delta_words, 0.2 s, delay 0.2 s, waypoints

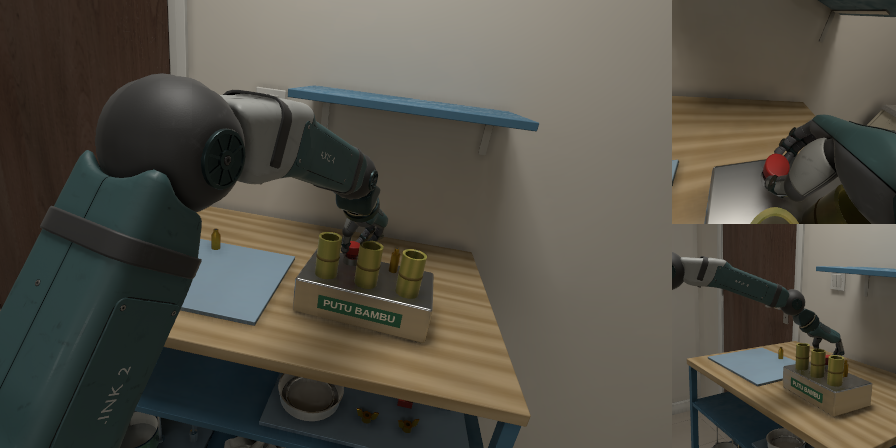R 79 341 737, -23 93 30, 80 0 60, 28, tips 15 25 124, 24 68 125, 7 67 125. Camera 458, 4 37 93, 99 -12 0

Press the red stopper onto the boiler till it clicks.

R down 8 tipaway 0 close 14t501515496i499492498m500492498
